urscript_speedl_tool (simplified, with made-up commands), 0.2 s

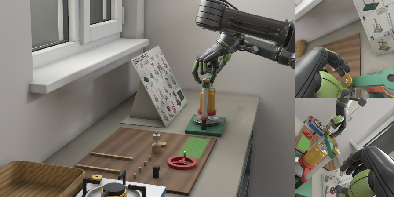R 304 382 2003, -44 80 -41, -36 -58 -73, 30, tips 15 25 124, 21 69 125, 4 70 125, -12 70 122, -28 72 109. L 223 374 1732, 1 100 1, 99 -1 16, 31, tips 15 -23 124, 24 -70 125, 7 -69 125, -10 -41 63, -22 -40 57. Base. Camera 588, 1 25 97, 100 -2 0

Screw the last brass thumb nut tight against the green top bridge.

right: speedl(in_tool([0.002, 0.001, -0.001, 0.00, 0.00, 0.00]), a=5)
right: rq_move(174)
right: set_thumb([0.000, 0.000, 0.000])
right: set_index([0.000, 0.000, 0.000])
right: set_middle([0.000, 0.000, 0.000])
right: set_ring([0.000, 0.000, 0.000])
right: set_little([0.000, 0.000, 0.000])
left: speedl(in_tool([-0.007, 0.003, -0.006, -0.03, -0.02, -1.95]), a=5)
left: rq_move(175)
left: set_thumb([0.000, 0.000, 0.000])
left: set_index([0.000, 0.000, 0.000])
left: set_middle([0.000, 0.000, 0.000])
left: set_ring([0.000, 0.001, 0.008])
left: set_little([-0.001, 0.000, 0.006])
set_base([0.000, 0.000, 0.00])
